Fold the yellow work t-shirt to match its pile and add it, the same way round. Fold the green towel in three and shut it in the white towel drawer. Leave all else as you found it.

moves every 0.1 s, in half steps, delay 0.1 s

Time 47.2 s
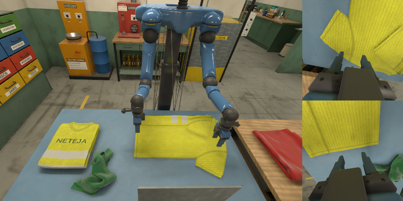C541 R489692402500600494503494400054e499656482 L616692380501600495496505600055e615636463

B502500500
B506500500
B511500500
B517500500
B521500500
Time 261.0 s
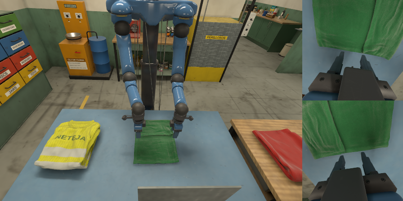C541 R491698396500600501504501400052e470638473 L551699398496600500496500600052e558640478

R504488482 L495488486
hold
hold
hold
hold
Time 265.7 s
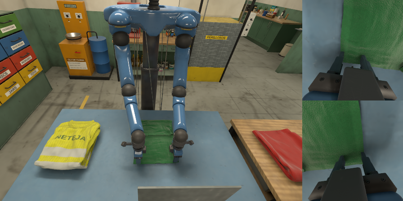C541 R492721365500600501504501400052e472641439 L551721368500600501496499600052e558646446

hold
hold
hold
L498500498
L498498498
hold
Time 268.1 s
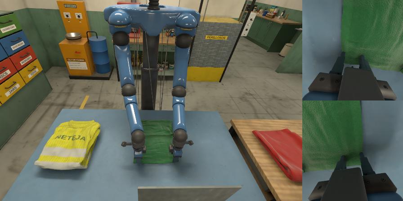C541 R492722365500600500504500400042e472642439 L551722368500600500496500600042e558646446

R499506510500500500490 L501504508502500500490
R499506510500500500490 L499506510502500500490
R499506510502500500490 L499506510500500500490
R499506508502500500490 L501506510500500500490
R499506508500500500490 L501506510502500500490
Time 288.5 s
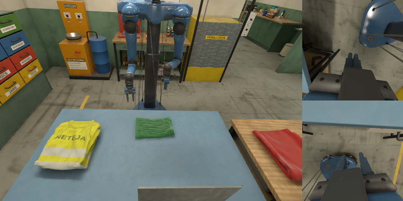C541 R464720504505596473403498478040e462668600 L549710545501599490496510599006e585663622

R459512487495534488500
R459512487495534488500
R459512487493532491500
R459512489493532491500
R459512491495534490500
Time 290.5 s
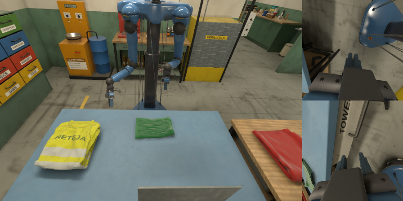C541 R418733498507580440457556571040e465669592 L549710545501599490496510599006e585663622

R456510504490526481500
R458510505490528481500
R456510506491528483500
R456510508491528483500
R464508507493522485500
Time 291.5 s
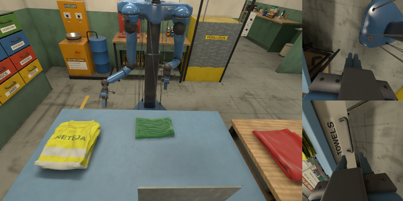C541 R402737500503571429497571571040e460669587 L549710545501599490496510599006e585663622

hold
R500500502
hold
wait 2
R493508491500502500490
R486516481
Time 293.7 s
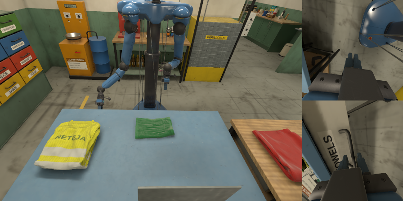C541 R392748488502571429497571571030e444666573 L549710545501599490496510599006e585663622

R500520480
R501518482
R501514486
R501510488502500500500
R499508492
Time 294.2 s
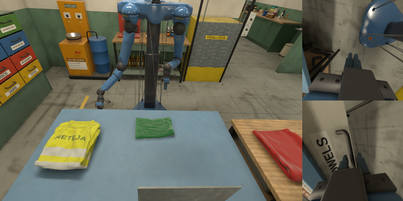C541 R393753483503571429498571570030e438663567 L549710545501599490496510599006e585663622

R500504494
hold
R500500500
R500500500500498500470
hold
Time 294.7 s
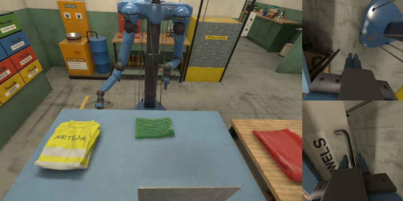C541 R393754481503571430498570571030e436662565 L549710545501599490496510599006e585663622

hold
hold
hold
hold
hold
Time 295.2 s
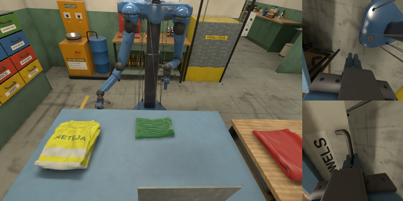C541 R393754481504571430498570571011e436662565 L549710545501599490496510599006e585663622

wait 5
R498502504
R499502508
R499502514
R500502522
R500502530
R499502536
R499502540
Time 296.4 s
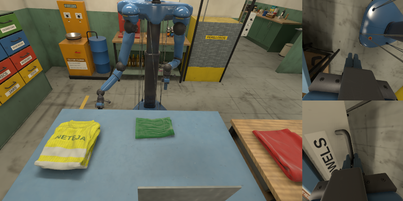C541 R393754484504571430498570571012e438663567 L549711545501599490496510599006e585663622

R499502542
R498502546
R498502550
R498502554
R496502554
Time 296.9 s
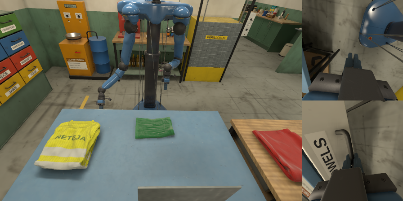C541 R393754494504571430498570571012e442665574 L549711545501599490496510599006e585663622

R496502554
R496502554
R496502554
R496502554
R496502554
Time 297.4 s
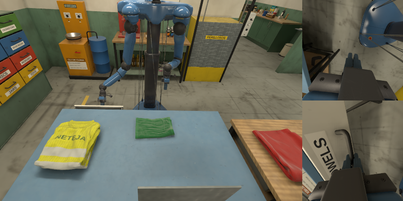C541 R392754507504571430498571571012e447667580 L549710545501599490496510599006e585663622

R496502552
R496502552
R496502552
R496502552
R494502553
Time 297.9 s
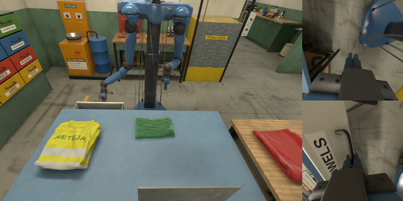C541 R392754520504571429498571571012e452668585 L549711545501599490496510599006e585663622

R496502550
R495502543
R495502535
R494502529
R496502522
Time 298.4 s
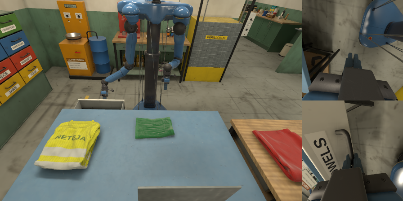C541 R392754529504571429498571571011e454669587 L549710545501599490496510599006e585663622

hold
hold
hold
R495502510
R495502514
R496502518
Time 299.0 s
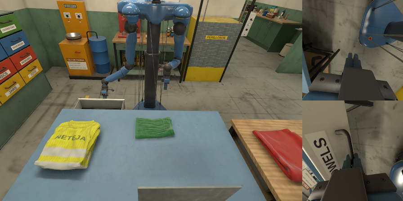C541 R392754531504571429498571571011e455669587 L549711545501599490496510599006e585663622

R496502518
R496502518
R496502518
R496502520
R496502520502502502500
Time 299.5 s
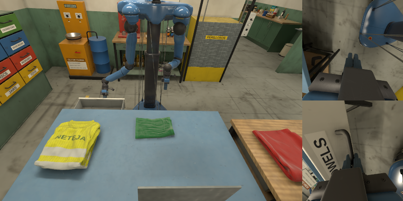C541 R392754534504571429498571571011e455669587 L549710545501599490496510599006e585663622

R496502518
R496502518
R496502520
R496502520
R496502518
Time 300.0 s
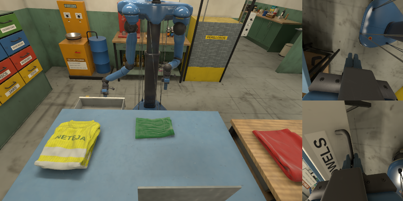C541 R392754537504571429498571571011e455669588 L549710545501599490496510599006e585663622

R496502518
R496502520
R496502520
R496502518
R496502518
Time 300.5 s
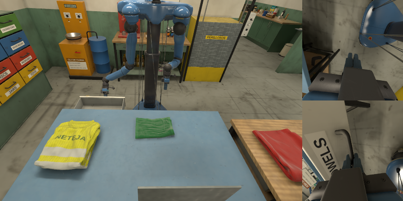C541 R392754540504571429498571571011e456669588 L549710545501599490496510599006e585663622

R496502520
R496502520
R496502518
R496502518
R496502520
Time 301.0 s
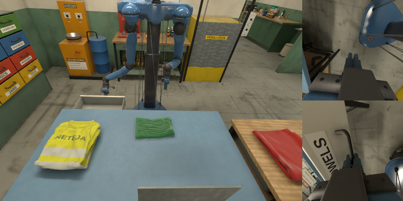C541 R392754543504571429498571571011e456669588 L549710545501599490496510599006e585663622

R496502520
R496502518
R496502518
R496502520
R496502520
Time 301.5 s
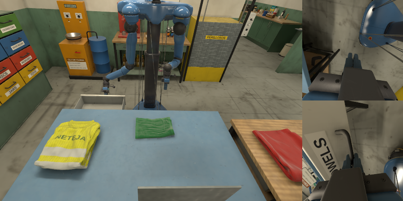C541 R392754546504571429498571571011e456669589 L549710545501599490496510599006e585663622

R496502518
R496502518500502502500
R496502520
R496502518500500500500
R496502518
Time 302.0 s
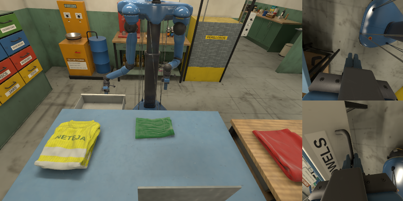C541 R391754550504570429498571570012e456669589 L549710545501599490496510599006e585663622

R496502518
R496502518
R496502518
R496502518
R496502520
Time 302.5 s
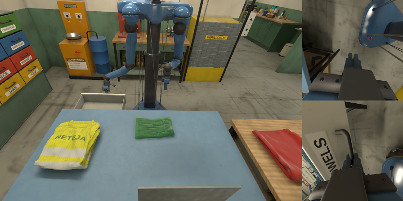C541 R391754553504570429498571570011e456669589 L549710545501599490496510599006e585663622

R496502520
R496502518
R496502518
R496502520
R496502520
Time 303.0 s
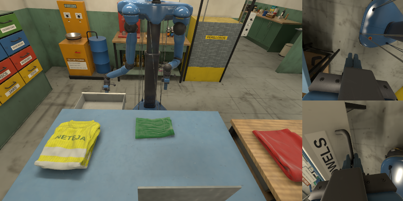C541 R391754556504570429498571570011e455669590 L549710545501599490496510599006e585663622

R496502518
R497502518
R496502518
R496502520
R496502520
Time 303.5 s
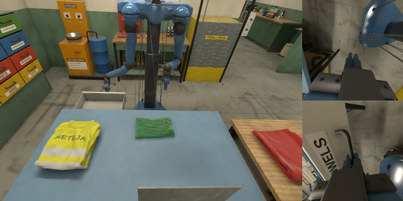C541 R391754559504570429498571570011e455669590 L549710545501599490496510599006e585663622

R497502516
hold
hold
R497502508
hold
R500500500500500500500
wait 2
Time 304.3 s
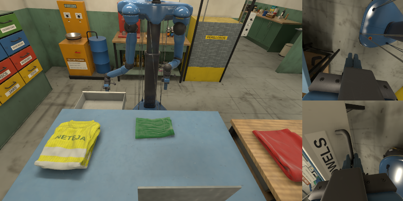C541 R391754560504570429498571570011e454669590 L549710545501599490496510599006e585663622

hold
R500500500
hold
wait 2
R498500504500500500518
R497502506502502502500
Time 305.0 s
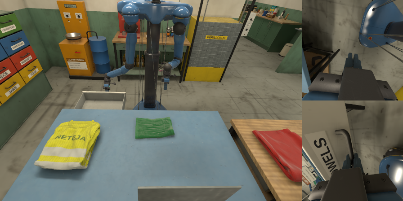C541 R391754560504570429498571570011e455669590 L549710545501599490496510599006e585663622

R497502506
R498500504
R500500502500500502500
R500498502502500502500
R499492512506500501500 L502498496
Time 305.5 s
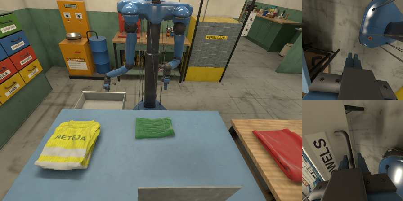C541 R391754561503571429498571571029e455669590 L549710545501599490496510599006e585663622

R500484522512500501500 L501498492
R502476526514500501500 L501496490
R500468526514500501500 L501496488500500500540
R499464518516500501500 L501494484500500500540
R499464508518500501500 L500494480498500500540
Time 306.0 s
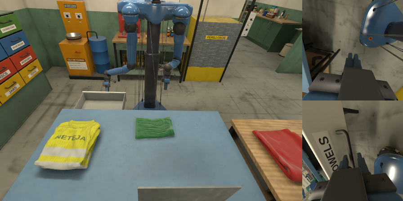C541 R391748568502579439497561579029e462669589 L549710543501599490496510599006e583664620

R502462502518500501500 L498494476498500500540
R502458502518500501500 L498494472500500500536
R502456502518500501500 L499492468500500500500
R500456502518500501500 L499492468498500500500
R502458502518500501500 L499492466
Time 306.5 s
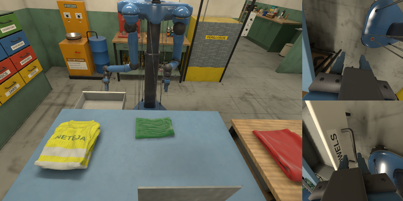C541 R391738569501588452497548588029e468669588 L549708536500599489496511599053e579666615

R502460502518500501530 L499490466
R506462496516500499500 L499490464
R509464485514500499500 L499492462
R512466471512500501500 L499490458498500500500
R515468461512500501500 L498488456
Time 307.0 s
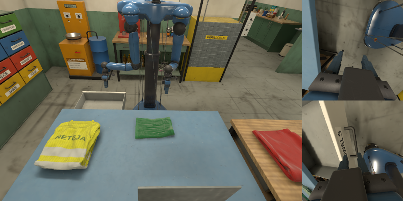C541 R392726567501595468497532595035e472668589 L549706526500599488496512599061e575668606

R518468450512500499500 L498490454
R521468444512500499500 L498490452
R523470440510498501500 L498490452
R525472438510498501500 L498490454
R525474440512500499500 L498492454
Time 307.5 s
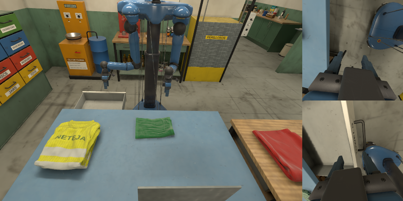C541 R398718553500598479496521598059e473668593 L548703513500599488496512599061e570669593

R525476442512500499500 L498492454
R525476444508500499500 L498494456
R528476446 L499494458
R532478445500500500500 L499494460498500500500
R534480445502500500500 L499492460
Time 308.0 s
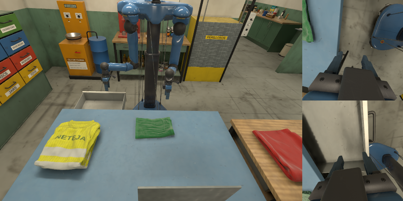C541 R405711537500599488496512599059e467669593 L548701501500599488496512599061e567668581

R536480445 L499494460
R538482445502500498500 L497494460
R540482445 L497496460
R542484444502500500500 L497496460
R543486442502500500500 L499496460
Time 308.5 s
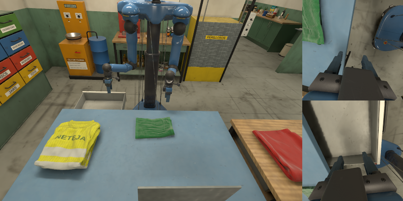C541 R415705522500600490497510599059e462669589 L547700489500599487496513599061e565666571

R542488446 L499496464
R525492468 L498496480
R509496489500500500500 L500498494
hold
hold
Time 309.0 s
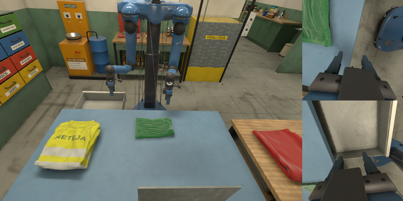C541 R424703511499600492497508600059e459669583 L547699482500599487496513599061e564664564

hold
hold
R498500500
R496500500 L498500502
L498500502
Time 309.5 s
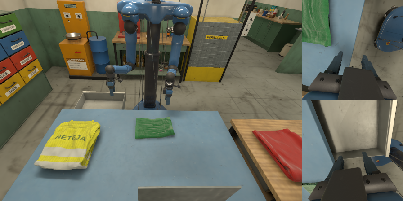C541 R424703511500600492497508600059e459669583 L547699482500599487496513599061e564664564

R500500502
hold
hold
R528496476 L501500488
R556494451 L500500474
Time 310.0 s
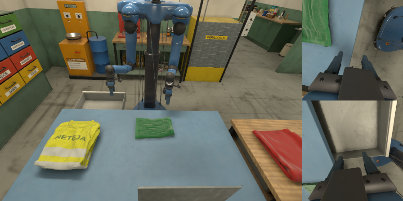C541 R423703511500600492497508600059e459669583 L547699482500599487496513599061e564664565

R565494442498498498500 L500502470
R563494443 L500502470
R562494447498500498500 L500500472
R562492447496500498500 L498498474
R560494449 L498500476
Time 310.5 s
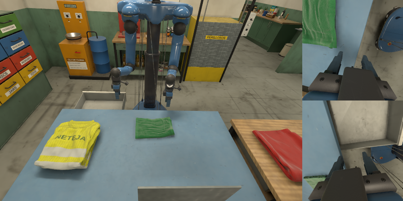C541 R440702497500600491496509599059e459668576 L547699475500599487496513599061e563662558

R558494449 L500500474
R556496449496500500500 L500500474500500498500
R554498449 L500500474
R552498452498500498500 L498502476
R550496454 L500500478
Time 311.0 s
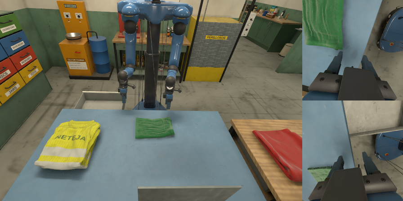C541 R456701482500599488496512599059e461666566 L546700467501599487496513599061e561659552

R550498454498500498500 L500500478
R548498454 L500500476
R548500454 L500502478
R548500454 L498502478
R547500456 L498502480
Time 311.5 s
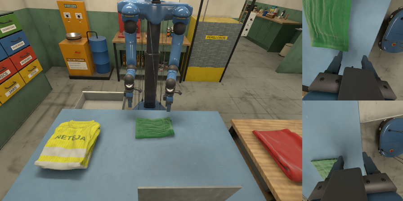C541 R470700469501599487496513599059e464662554 L546700461501599487496513599061e561656546

R543500456 L500500480
R543500458 L500502480
R543500458 L498502480
R541500458 L498502480
R541500458 L499502482
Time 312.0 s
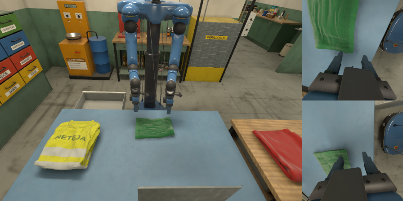C541 R483701457501599488496512599059e470656542 L546701455501599487496513599061e560652541

R539502461 L499502482
R533502465 L501502484
R520500478
L500500498
hold
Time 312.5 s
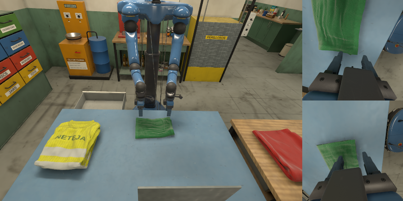C541 R492701447501599488496512599059e474649533 L546701451501599487496513599061e560649537

L498498502
hold
R500500500
R500506500 L500504500
R500518500e500518500 L500518500e500518500
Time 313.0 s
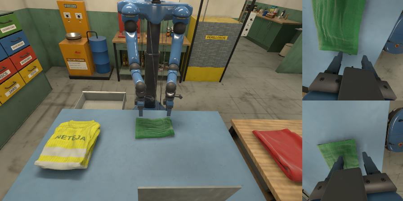C541 R492701448501599487496513599059e474649533 L546701451501599487496513599061e560649537

R500532500e500536500 L500534500e500536500
R500542500e500544500 L500544500e500544500
R500544500e500542500 L500542500e500542500
R500538500e500540500 L500538500e500540500
R500524500e500530500 L500524500e500532500
